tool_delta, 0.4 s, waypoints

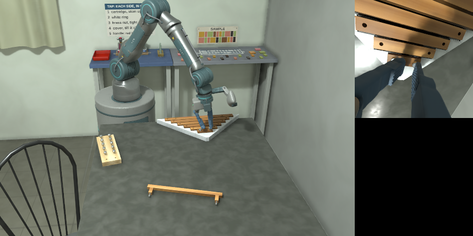R 153 778 1407, 17 99 1, 98 -17 7, 19. Base. Camera 1584, 0 46 89, 100 0 0

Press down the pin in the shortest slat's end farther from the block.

R501498514 B500500500
